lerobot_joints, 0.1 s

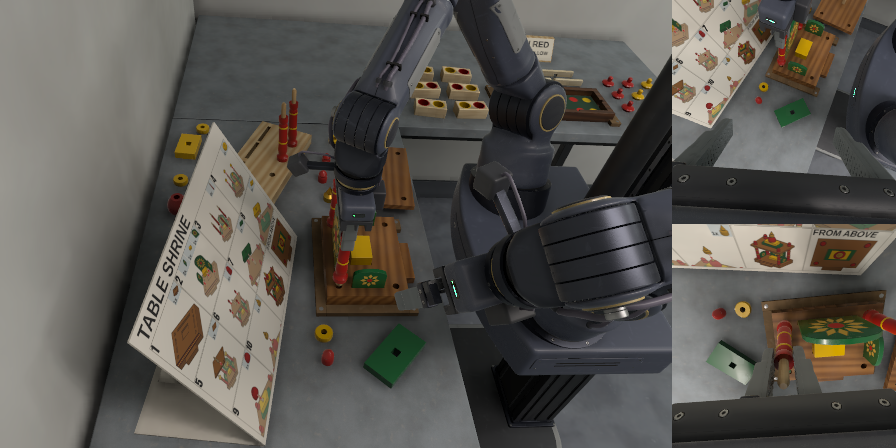R joints -27 45 18 90 -31 64 59, 419 59 970, 0 0 -100, 0 -100 0, 19. L joints -15 -12 -29 107 6 77 -88, 333 275 1125, 17 -50 -85, -95 -31 0, 110. Torso joints 516. Base. Camera 532 621 1587, -11 -69 -72, -99 6 10
{"right_j1.pos": -26.8, "right_j2.pos": 44.7, "right_j3.pos": 17.7, "right_j4.pos": 90.2, "right_j5.pos": -30.6, "right_j6.pos": 64.1, "right_j7.pos": 58.8, "right_grip.pos": 18, "left_j1.pos": -15.4, "left_j2.pos": -12.1, "left_j3.pos": -29.2, "left_j4.pos": 106.9, "left_j5.pos": 6.3, "left_j6.pos": 76.7, "left_j7.pos": -88.2, "left_grip.pos": 100, "t1.pos": 515.6, "forward.pos": 0.0, "left.pos": 0.0, "turn_left.pos": 0.0}

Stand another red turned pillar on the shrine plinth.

{"right_j1.pos": -26.8, "right_j2.pos": 45.0, "right_j3.pos": 17.5, "right_j4.pos": 90.5, "right_j5.pos": -30.8, "right_j6.pos": 63.6, "right_j7.pos": 59.0, "right_grip.pos": 0, "left_j1.pos": -15.4, "left_j2.pos": -12.1, "left_j3.pos": -29.2, "left_j4.pos": 106.9, "left_j5.pos": 6.3, "left_j6.pos": 76.7, "left_j7.pos": -88.2, "left_grip.pos": 100, "t1.pos": 515.6, "forward.pos": -0.2, "left.pos": 0.0, "turn_left.pos": 0.0}
